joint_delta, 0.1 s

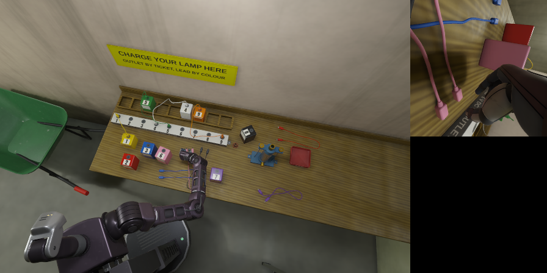R joints -24 42 28 77 100 -51 -147, 355 -495 48, 69 -35 -63, 32 93 -17, 17, tips 12 19 104, 13 60 105, 6 37 62, -8 34 55, -18 33 50. Torso joints 813. Base. Camera -99 -413 1387, 34 -16 -93, -46 -89 -1

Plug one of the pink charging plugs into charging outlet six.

R512494493481500497481499t500500500i500500500m500500500r500499500l500500500 B500500500
